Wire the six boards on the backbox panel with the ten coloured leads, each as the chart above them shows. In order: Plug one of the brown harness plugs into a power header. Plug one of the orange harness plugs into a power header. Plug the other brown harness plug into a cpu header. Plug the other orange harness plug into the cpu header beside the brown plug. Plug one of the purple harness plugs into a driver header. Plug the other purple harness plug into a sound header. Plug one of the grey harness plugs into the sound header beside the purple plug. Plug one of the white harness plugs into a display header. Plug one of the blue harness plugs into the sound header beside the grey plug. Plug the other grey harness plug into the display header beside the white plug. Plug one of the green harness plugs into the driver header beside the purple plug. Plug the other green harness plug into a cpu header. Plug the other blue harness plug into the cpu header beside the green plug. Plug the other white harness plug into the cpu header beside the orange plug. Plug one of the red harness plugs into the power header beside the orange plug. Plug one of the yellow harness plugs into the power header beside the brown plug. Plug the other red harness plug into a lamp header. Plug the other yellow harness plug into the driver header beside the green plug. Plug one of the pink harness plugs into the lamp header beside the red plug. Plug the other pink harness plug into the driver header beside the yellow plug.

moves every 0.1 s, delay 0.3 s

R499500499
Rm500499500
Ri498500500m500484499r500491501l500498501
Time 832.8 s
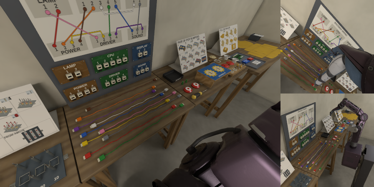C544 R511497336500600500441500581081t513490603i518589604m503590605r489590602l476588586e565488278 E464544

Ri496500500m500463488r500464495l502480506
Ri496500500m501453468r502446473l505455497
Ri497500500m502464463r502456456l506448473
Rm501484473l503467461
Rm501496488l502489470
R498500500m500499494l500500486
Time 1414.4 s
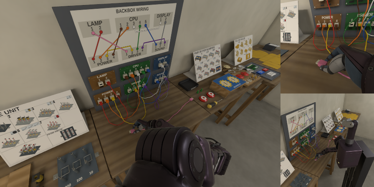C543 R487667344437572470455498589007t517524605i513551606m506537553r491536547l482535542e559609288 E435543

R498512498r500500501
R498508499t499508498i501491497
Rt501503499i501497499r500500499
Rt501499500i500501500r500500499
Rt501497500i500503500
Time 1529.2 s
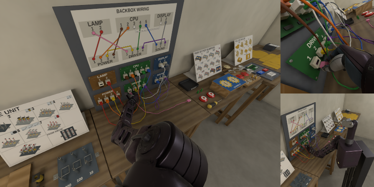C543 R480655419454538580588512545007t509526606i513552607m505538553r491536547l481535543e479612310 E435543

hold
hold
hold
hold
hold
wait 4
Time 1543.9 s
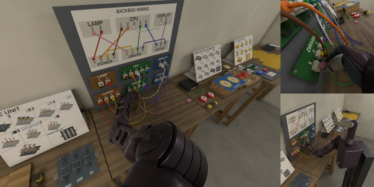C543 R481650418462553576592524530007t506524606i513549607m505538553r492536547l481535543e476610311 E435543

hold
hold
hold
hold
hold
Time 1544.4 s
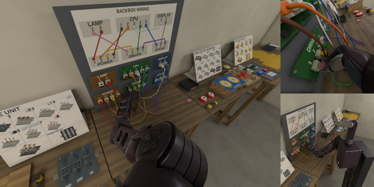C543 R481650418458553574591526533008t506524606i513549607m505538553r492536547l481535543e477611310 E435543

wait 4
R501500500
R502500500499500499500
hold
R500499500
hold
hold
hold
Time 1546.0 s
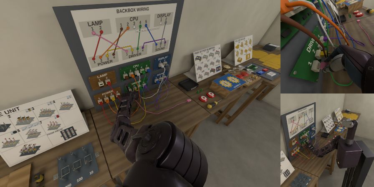C543 R481650418458555573591527532008t506524606i513549607m505538553r492536547l481535543e478610312 E435543

R499499501t508527493i503480493
Rt509529492i504478492
Rt509530491i502476490
R498499501t510531490i500474489
Rt511533489i503472488
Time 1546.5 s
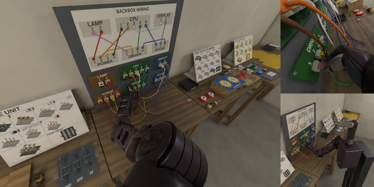C543 R481650419458554572591528532005t505526606i518549607m505538553r492536547l481535543e478610313 E435543

Rt512534488i504471487
hold
hold
R500499498t512532489
R502499496i504472488
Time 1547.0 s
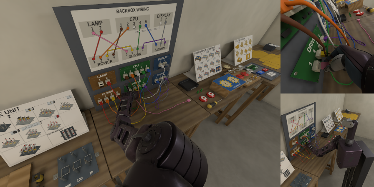C543 R481650419458554573591528532005t502527605i514549607m505538553r492536547l481535543e478610313 E435543

R503499494t513525493i503479492
R504499492t514520496i501484495
R505499491t513520497i502484495
R506499490
R505499491r500500501
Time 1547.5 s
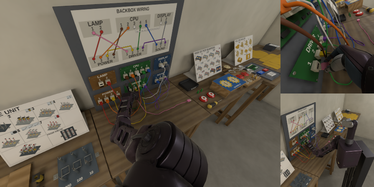C543 R482650417458554573591528532005t501526605i513549607m505538553r492536547l481535543e478611310 E435543

R504499492
R503499495
hold
hold
R501499495
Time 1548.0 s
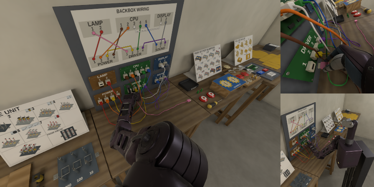C543 R484650414458554573591527532006t505525606i514550607m505538553r492536547l481535543e478614307 E435543

R504499491
R507499485501499500500
R510499481501497499500
R511499478501493499500
R511498477502489498500
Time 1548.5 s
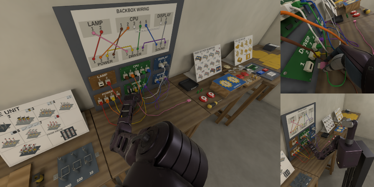C543 R486650409457554572590527533006t505525606i514550607m505538553r492536547l481535543e479616303 E435543

R510497477502485497500t509524495i502481494
R509497476502482497500
R509496476503481497500t508526494i501479493
R509496476503481497500t508527493i499477491
R508496477503482497500t509528492i499476490r500500499e554507483
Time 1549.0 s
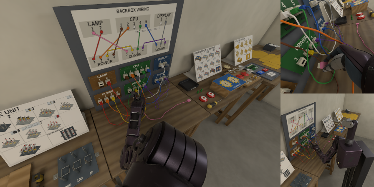C543 R491649398445554563582522552005t505526606i518550607m505538553r492536547l481535543e493626290 E435543

R507498477503482497500t510530491i501474489e554502485
R505500477503481497500t511531491i502472488
R502503478502481497500
R499506478502481497500t514531491
R497508478503482497500
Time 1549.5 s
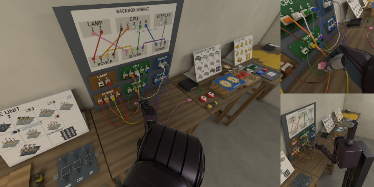C543 R494648386430555545561514578004t501528605i514550607m505538553r492536547l481535543e519629280 E435543

R496509479503482497500
R495510479502482497500
R495510479502482497500
R495510479502482497500
R495509478503481497500
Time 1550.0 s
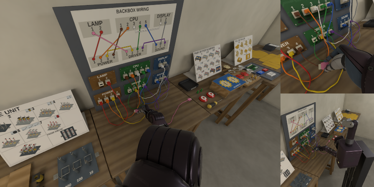C543 R492653374422559522532508594004t501527605i514549607m505538553r492536547l481535543e541623278 E435543

R495509479503481497500
R495509479502481497500
R495510479502482497500e524471528
R495510478502483496500e510485515
R493509478502482496500t514526494i502478492
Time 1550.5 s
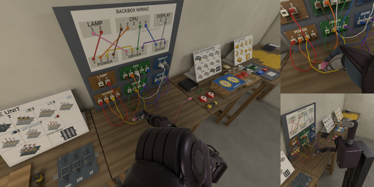C543 R490658362422563498499502600004t501527605i514549607m505538553r492536547l481535543e560608288 E435543

R493508478502482497500t514521496i502482494
R493508479503482497500
R493508479503482497500
R494509479502482497500r500500501
R494511482502485497500
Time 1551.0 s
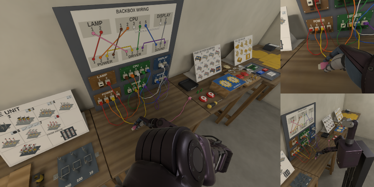C543 R488664349431568476467499594004t502527606i517549607m505538553r492536547l481535543e561607289 E435543

R495512487501488498500
R497514492501493499500
R498514496
R499511499
R499507500t509516497i498486495
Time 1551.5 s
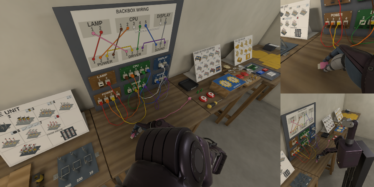C543 R486671341441571463445498584004t503527606i517549607m505538553r492536548l481535543e557611289 E435543

Rt503506500i499496499
R499504498t499499499i501501500
Rt498498499i502503501
Rt497496498i501504500
R498503498t501489497i499513498m500499504r500500502l501498502
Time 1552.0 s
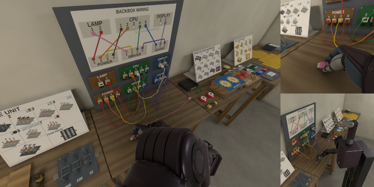C543 R486673341441571463445497583007t506524607i516550607m505538553r492536548l481535543e555612289 E435543

Rt504486496i497518495m500500505r500498505l501497503
Rt506486497i497513495m500500505r500499503l500499503
Rt506492498i497503498m500500505r500498503l500500502
R499499499500500500500t503501501i498496501m500499504r500499503l500500502
Rt500505502m500499503
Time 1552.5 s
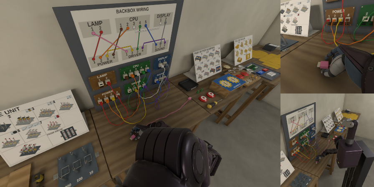C543 R486674341441572463445498583027t510513603i515566604m505538557r492535551l482533545e555613288 E435543

Rt499506502
Rm500500501r500500502l500500501
Rl500500501
Rl500500501
Rl501500502
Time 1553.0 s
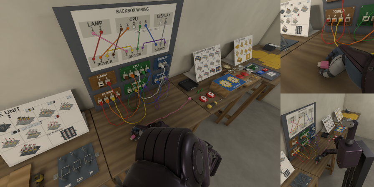C543 R486674341441571463445498583022t513515604i513562605m505537562r492534554l482533548e555613288 E435543

R499499500
R499495500
R500489500
R505483503499500501500
R511481507
R515485510498500503500
R516490511498500503500
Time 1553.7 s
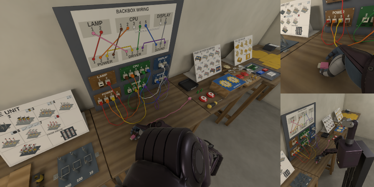C543 R487671341441571463445498583021t513516604i513562605m505537562r492534556l482533550e558610289 E435543

R511495507499500502500
R503498502
hold
hold
hold
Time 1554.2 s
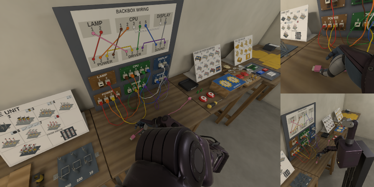C543 R493665345438568461445498583021t513516604i513562605m505537562r492534556l482533550e559608290 E435543

hold
hold
hold
R498501500
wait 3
R498493500t500503500i500498500
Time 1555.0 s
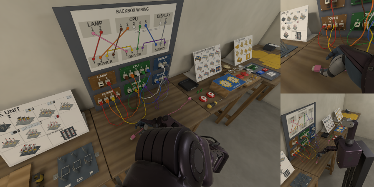C543 R493665346438568461445498583021t513516604i513562605m505537562r492534556l482533550e559609290 E435543

R498486502t501508499i501493499m500500499r500500498l500500499
R498475505t500503500i500498500m500500501r500500499l499500500e513484509
R498466508t500509498i500492498m500500499r500500498l500500499
R498461513499500500500t499497501i499502501m500500501r500500501l500500501
R496460517
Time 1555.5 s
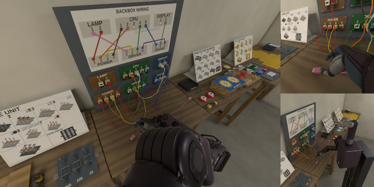C543 R493659347438568461445498583014t513521604i514558605m505537562r492534555l482533549e562605292 E435543

R495461519t500495501
R496465518
R497474514
R498483509
R498492504
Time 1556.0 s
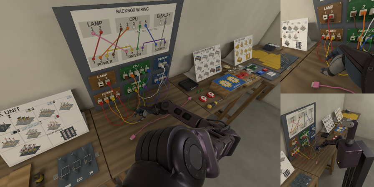C543 R492639356438568460445499583017t512519605i513560606m505537563r492534555l482533550e568594300 E435543

hold
hold
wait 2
R499499500e493515493
Re487526488
R499500499e484529487
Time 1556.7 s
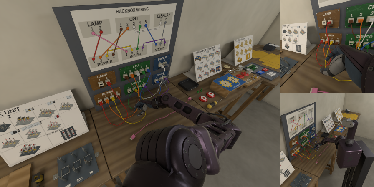C543 R492635358438568460445498583017t513519605i513560606m505537563r492534556l482533550e568592302 E435543

Re485524490
hold
hold
hold
R499498499
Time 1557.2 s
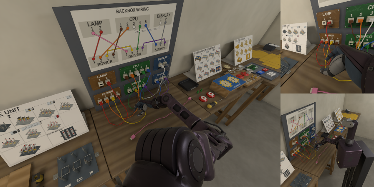C543 R492635358438568460445498583017t513519605i513560606m505537563r492534556l482533550e562603297 E435543

R499492499e498493500
R498483500e498484500
R498477499e499478501
R499476499e500478501
R499479499e499479501
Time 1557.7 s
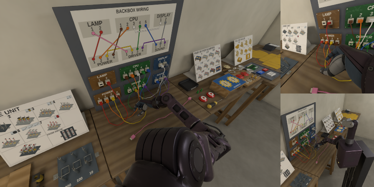C543 R492634358438568460445498583017t513519605i513560606m505537563r492534556l482533550e561602297 E435543

R499486500e498484500
hold
hold
hold
hold
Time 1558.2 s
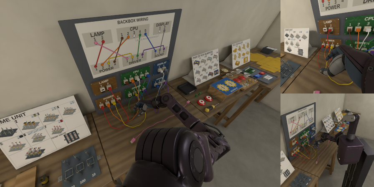C543 R492635358438568460445498583017t513519605i513560606m505537563r492534556l482533550e561604297 E435543

hold
B495504500
R498499499 B485512499
B476519498
B476520497
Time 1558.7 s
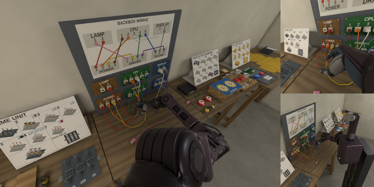C543 R492635358438568460445499583017t513519605i513560606m505537563r492534556l482533550e562604296 E435543

B484514498
hold
hold
hold
hold
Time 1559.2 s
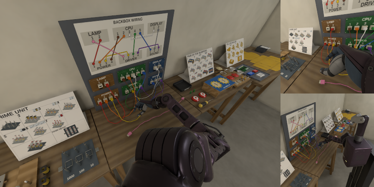C543 R491634360438568461445498583017t513519605i513560606m505537563r492534556l482533550e560604300 E435543

hold
hold
R500499498
hold
hold
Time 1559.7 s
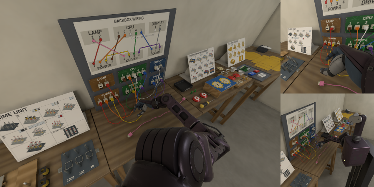C543 R491635358438568460445498583017t513519605i513560606m505537563r492534556l482533550e561604297 E435543

hold
R498505499500499500500
R497513499500498500500
R495525500500496500500
R493535502500494500500
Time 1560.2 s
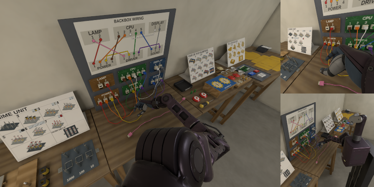C543 R492636358438568460444498583017t513519605i513560606m505537563r492534556l482533550e561604297 E435543

R492541503501493499500
R492544502501493499500
R493545501500493499500
R494544501500493499500
R496542500501495499500
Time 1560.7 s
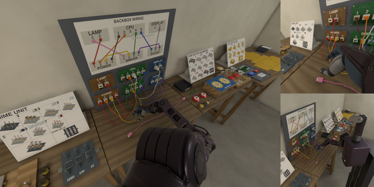C543 R489655359443568454436498577017t513519605i513560606m505537563r492534556l482533550e550611301 E435543

R497539500501496499500
R498529499
R499518499
R500508499500499499500
hold
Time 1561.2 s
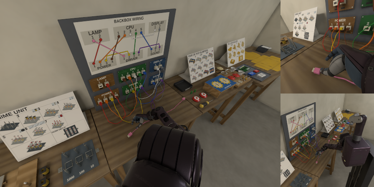C543 R487676359447568449429498570017t513519605i513560606m505537563r492534556l482533550e535615310 E435543

hold
hold
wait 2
R500499498
hold
hold
